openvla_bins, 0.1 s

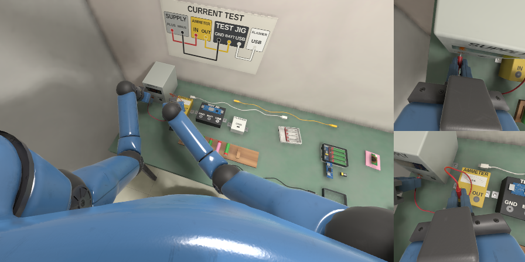R -113 -135 857, -7 -28 96, 99 -9 5, 11. L -263 -171 921, 16 1 99, 95 29 -15, 11. Base. Camera 783, 0 -47 -88

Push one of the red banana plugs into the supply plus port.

128 128 128 128 128 128 0 129 125 129 129 128 128 0 128 128 128
